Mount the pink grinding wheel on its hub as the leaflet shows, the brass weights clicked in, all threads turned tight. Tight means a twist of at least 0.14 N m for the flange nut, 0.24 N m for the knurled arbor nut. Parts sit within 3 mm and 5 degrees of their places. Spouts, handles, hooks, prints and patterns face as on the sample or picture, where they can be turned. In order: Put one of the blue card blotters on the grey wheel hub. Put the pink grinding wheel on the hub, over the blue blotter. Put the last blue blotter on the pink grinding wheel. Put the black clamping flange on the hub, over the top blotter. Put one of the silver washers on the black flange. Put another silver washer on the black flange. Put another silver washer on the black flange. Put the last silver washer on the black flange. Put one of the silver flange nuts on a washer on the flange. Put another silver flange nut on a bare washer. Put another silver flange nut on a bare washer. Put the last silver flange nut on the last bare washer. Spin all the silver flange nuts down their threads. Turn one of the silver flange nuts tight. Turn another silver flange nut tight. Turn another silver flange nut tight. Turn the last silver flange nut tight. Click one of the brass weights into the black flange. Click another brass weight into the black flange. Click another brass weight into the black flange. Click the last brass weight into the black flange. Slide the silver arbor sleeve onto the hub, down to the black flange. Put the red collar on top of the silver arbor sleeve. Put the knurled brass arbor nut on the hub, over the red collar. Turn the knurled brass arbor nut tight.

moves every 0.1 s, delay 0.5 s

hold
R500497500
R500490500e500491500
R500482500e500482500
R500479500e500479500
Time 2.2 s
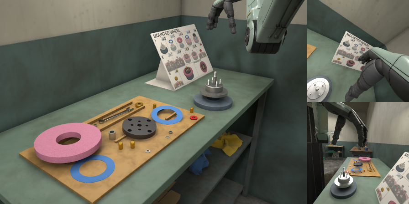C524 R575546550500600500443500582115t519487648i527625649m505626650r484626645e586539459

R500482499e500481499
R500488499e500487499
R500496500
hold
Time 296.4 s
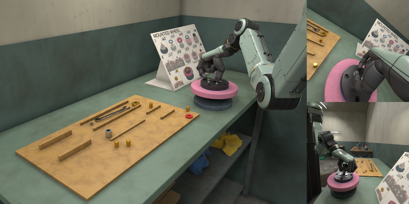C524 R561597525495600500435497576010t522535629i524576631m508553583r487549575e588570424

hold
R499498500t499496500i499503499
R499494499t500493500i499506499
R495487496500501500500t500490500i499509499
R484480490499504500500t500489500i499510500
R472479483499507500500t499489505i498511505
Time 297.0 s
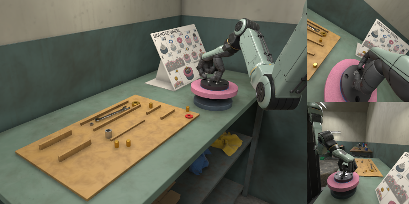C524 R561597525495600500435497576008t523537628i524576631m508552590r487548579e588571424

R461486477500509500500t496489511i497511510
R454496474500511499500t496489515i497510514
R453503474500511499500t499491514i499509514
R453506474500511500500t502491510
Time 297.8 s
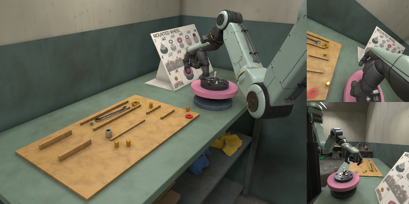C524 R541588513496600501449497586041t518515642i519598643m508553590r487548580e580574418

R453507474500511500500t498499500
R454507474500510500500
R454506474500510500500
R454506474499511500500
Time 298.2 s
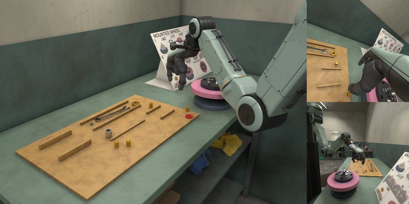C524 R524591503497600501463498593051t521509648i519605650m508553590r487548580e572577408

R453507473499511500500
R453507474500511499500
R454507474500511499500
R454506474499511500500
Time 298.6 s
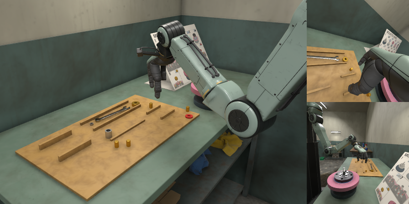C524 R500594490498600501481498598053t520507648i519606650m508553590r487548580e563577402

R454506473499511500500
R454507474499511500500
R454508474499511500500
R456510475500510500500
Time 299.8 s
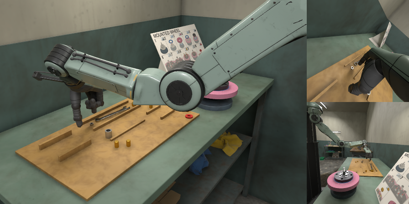C524 R443607457500600501528499596053t519507648i519606650m508553590r487548580e520555396

hold
hold
hold
R500503500
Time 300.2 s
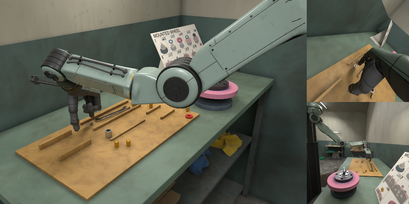C524 R442609456500600500529500596053t519507648i519606650m508553590r487548580e518553396

R499507500500501500500
R498511500
R498513500
R499510500
R500506500
hold
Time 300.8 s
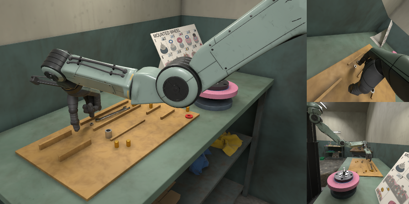C524 R442610457500600500529500596053t519507648i519606650m508553590r487548580e518553396

hold
hold
R500501500
hold
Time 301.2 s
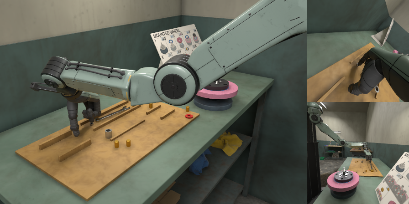C524 R441614457500600500530500595053t519507648i519606650m508553590r487548580e517551396

hold
hold
Ri501499500
Ri501499501
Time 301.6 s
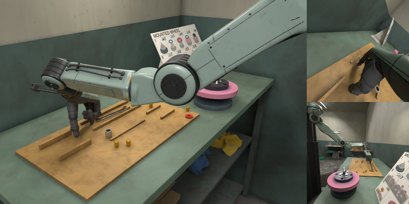C524 R441615457500600500530500595053t519507648i519606650m508553590r487548580e517552396

hold
hold
R499501498
R499502496
R498502495
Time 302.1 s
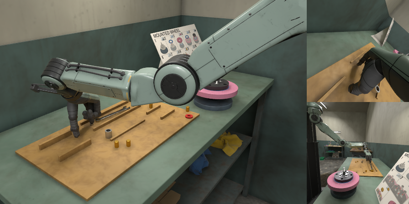C524 R441615457500600500530500595053t519507648i519606650m508553590r487548580e517552396

R498501494
R498501493
R497501493
R498501494i500498499
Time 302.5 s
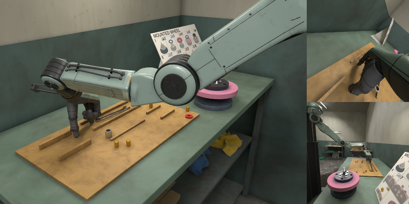C524 R441615456500600500530500595053t519507648i520606650m508553590r487548580e517552396

R498501494
R498501494
R498501495
hold
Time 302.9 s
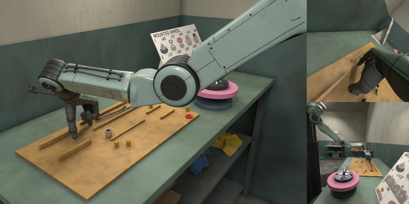C524 R440615453500600501530499595053t519507648i520606650m508553590r487548580e516552395

hold
hold
R500496500t500503500i500494497
R501492500t500505498i500491491
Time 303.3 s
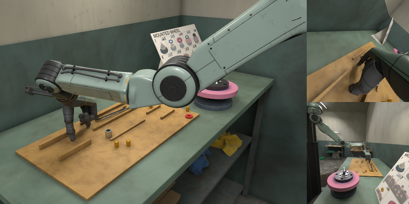C524 R439615451500600500530500595052t519507648i520605649m508553590r487548580e516552394

R502491503t501509492i501489486
R503493506t502511484i502491485
R504496508501500500500t502510483i502491490
R505499508t502508488i502491495
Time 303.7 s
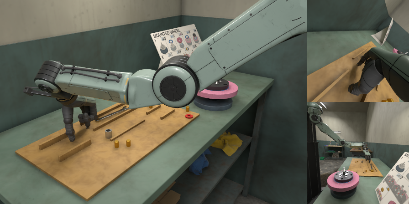C524 R439615450500600500530500595052t519507648i520605649m508553590r487548580e516551393

R505500508t501508495i502490499
R504499508t501509499i501495500
R504500508501501500500t500508499i500495500
R505500508
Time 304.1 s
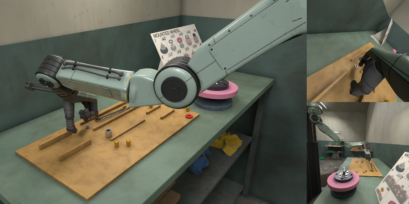C524 R440612452500600500530500595035t521517641i521591635m508553590r487548580e517552394

R505500508t500501500i500498500
R504500508t500500501
R504501508501500499500t500501500
R504502507t500499499i500499499
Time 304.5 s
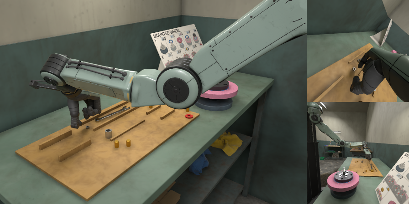C524 R442612455500600501530499595019t522528629i523580631m508553590r487548580e518553395

R503504505t500502499i500496499m500500497r500500497
R503507503t500501500i500499500m500499500r500500501
R502508502i500501500r500500501
R500507501m500500501
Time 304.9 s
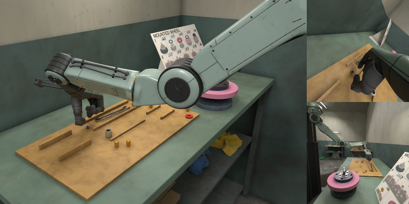C524 R444612459500600502531498595013t522533629i523578631m508553590r487548580e519554397

R499504500i500501500
hold
hold
hold
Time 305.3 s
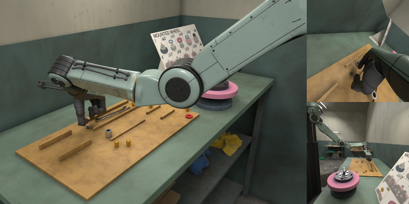C524 R446614461501600503531497595011t522534628i523576630m508552589r487548579e519554397

hold
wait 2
R499502500
R497506501
R496509501
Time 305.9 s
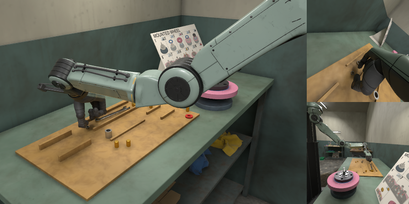C524 R445616462501600503531497595011t522534629i523578630m508552589r487548580e519554398

R495511501
R497509500500501500500
R499506500
R500502500500500501500
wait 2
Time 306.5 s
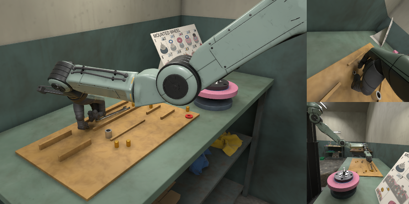C524 R444618462501600503531497595011t522534629i523578630m508552589r487548580e518552398

hold
Rt500503500i500497500
Rt500505500i500496500
Ri501495500
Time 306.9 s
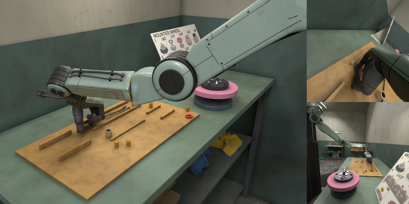C524 R443621462501600503531497595011t522534629i523578630m508552589r487548580e516550399

Ri501495500
Ri501495500
Rt500501500i500495500
Rt500502500i500495500
Rt500503500i500495500
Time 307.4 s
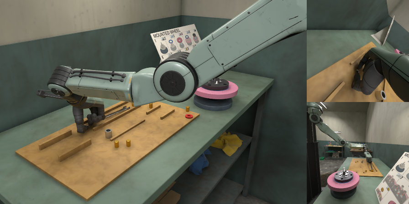C524 R443621462500600503531497595009t522536629i523577630m508552589r487548580e517551398

Rt500504500i501495500
Rt500500499i500499499
Rt500503498i500498498m500500498r500500498
Ri500497497m500500496r500500496
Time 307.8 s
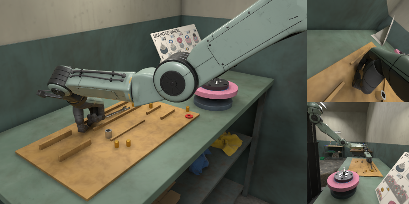C524 R443621462500600503531497595003t522539629i525571630m508552589r487548580e517551398

Rt501505498i501496498
Rm500500496r500500496
Rm500500496r500500497
Rt500504498m500500496r500500497
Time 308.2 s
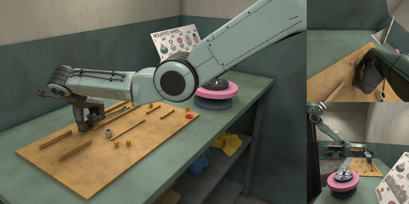C524 R443621462500600503531497595000t522541630i525567631m508552589r487548580e517551398

Rm500500496r500500497
hold
Rm500501497r500501497
hold
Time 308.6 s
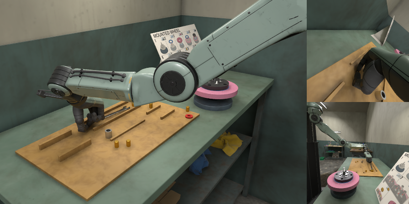C524 R443621462500600503531497595000t522541629i525567631m508552585r487549576e517551398

hold
R501494501r500502499
R504487502
R514480506500502500500
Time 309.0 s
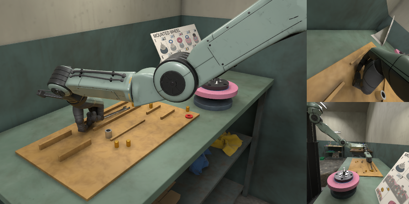C524 R443621462500600503531497595000t522541629i525567631m508553580r487549572e517551398

R525475510500505500500
R535477515500506500500
R543482519499507499500
R548487522499508499500
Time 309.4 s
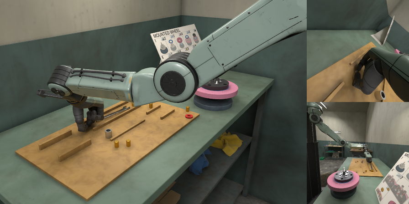C524 R444621462500600503531498595001t522541629i525567631m508554578r487550570e517551398

R548489522500509500500
R549491521500509499500
R549491521500509499500
R549492522499509499500
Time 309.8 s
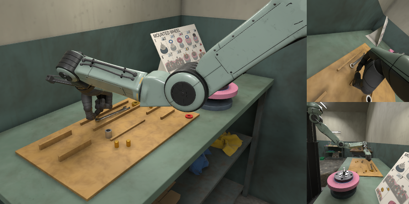C524 R453610466500600503537497593001t522541629i525567631m508554578r487551569e525558399

R548492522499508499500
R549491522500508499500
R549491521500509500500
R548491521500509500500
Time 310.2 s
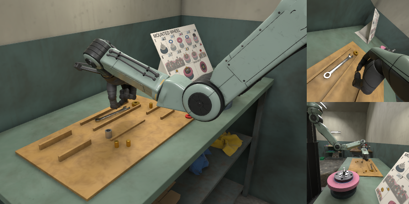C524 R475605476500600502548498588001t522541629i525567631m508554578r487551569e536565402

R548491521500508499500
R548491521500508499500
R548491521500508499500
R548491521500509499500
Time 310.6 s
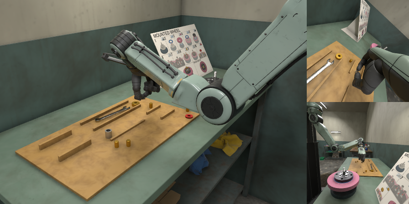C524 R496601485500600501559499581001t522541629i525567631m508554578r487551569e545569405

R548491521500509500500
R547490521500508500500
R548490521500508499500
R548491521500508499500
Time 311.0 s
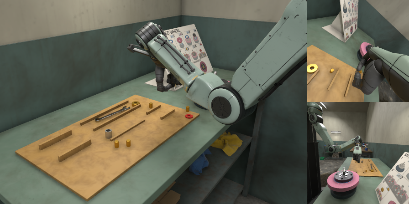C524 R518597495500600501569500572001t522541629i525567631m508554578r487551569e553571409

R547492520500508500500
R545494519500508500500
R540496517500507499500
R528500512501505499500
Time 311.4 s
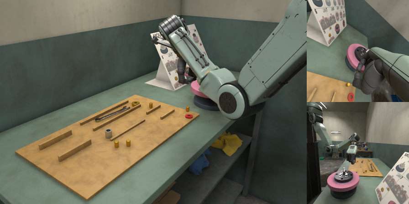C524 R540593504499600500578500563001t522541629i525567631m508554578r487551569e560571415

R516503507501503499500
R507503503
hold
hold
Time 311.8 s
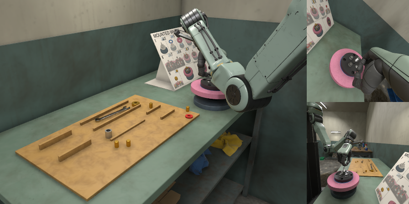C524 R561589513499600500585501553001t522541629i525567631m508554578r487551569e567569422

hold
hold
hold
Rt501504498
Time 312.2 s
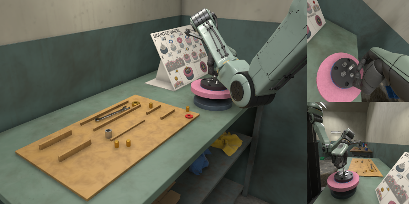C524 R569590517500600500588500548001t522541629i525567631m508554578r487551569e570568425

hold
hold
hold
hold
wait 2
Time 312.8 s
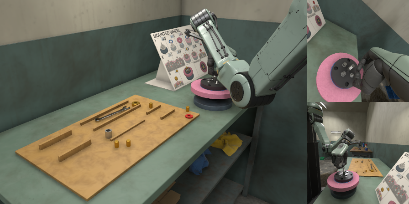C524 R569590517500600500588500548001t522541629i525567631m508554578r487551569e570568424

hold
R500505500501500500500
R500510500502500500500
R500512499503500500500
R499511500503501500500
R500509500
R500507500
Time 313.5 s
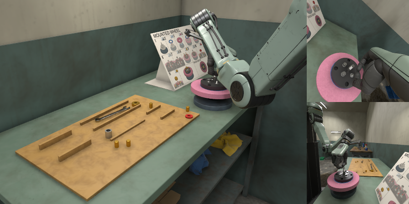C524 R569590517500600500588500548001t523541629i525567631m508554578r487551569e570568424

R500505500
R500505500
hold
hold
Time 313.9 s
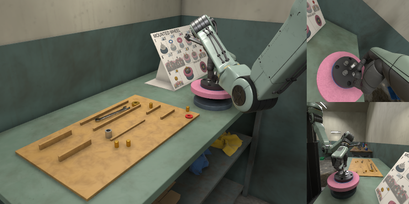C524 R569595517500600504588498548001t523541629i525567631m508554578r487551569e571570421

hold
Rt500502499i500498499
Rt500501500i500499500
Rt500499500i500501500
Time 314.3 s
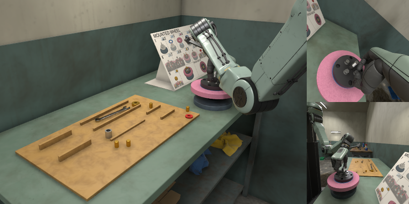C524 R569597517500600504588498547001t523541628i525567631m508554578r487551569e571571420

hold
Rt500498500i500502500
Rt500498500i500502500
R500500500t500495500i499506500m500500501
Rt500497500i499507500m500499505r500498505
Rt500499500m500500507r500498507
Rm500500507r500498508
Rm500500506r500499505
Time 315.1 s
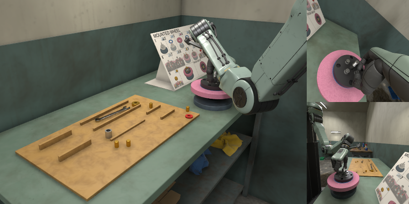C524 R569598517500600504588498548003t522539628i525569630m508554578r487551569e571571420

Rm500499504r500499503
Rr500500502
Rm500500502
hold
